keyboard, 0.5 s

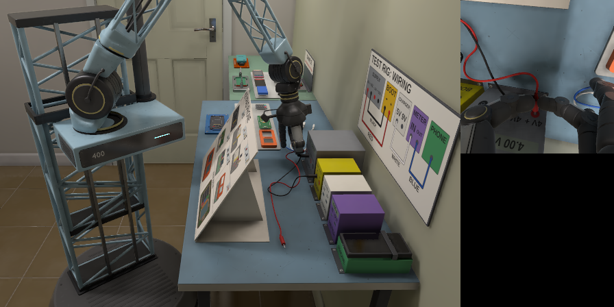R 230 632 1153, 20 97 -13, -5 15 99, 3, tips 0 -16 159, 30 95 176, 0 10 161, -30 96 176. Base. Camera 683, 0 49 87, 100 -1 0

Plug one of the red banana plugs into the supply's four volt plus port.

> d2 w1 k1 x3
